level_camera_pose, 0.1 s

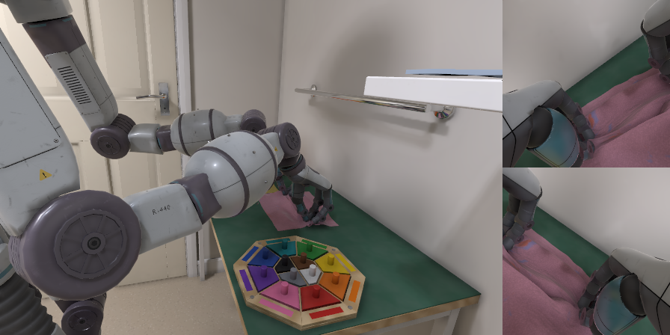R 169 370 699, 0 100 1, 95 0 32, 0, tips 22 54 149, 30 68 152, 6 71 152. L 133 370 878, 1 100 0, -98 1 -21, 0, tips 23 -52 150, 30 -69 153, 6 -68 152. Base. Camera 1128, 1 31 95, 100 -3 0
R542593425500600501595500532000t500500500i500500500m500500500 L533592469501600500402501479000t500500500i500500500m500500500 B500500500

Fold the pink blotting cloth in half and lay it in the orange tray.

Rt502512495i499490496m500495499 L533593469501600500402501479000t502486494i500512495m500503499
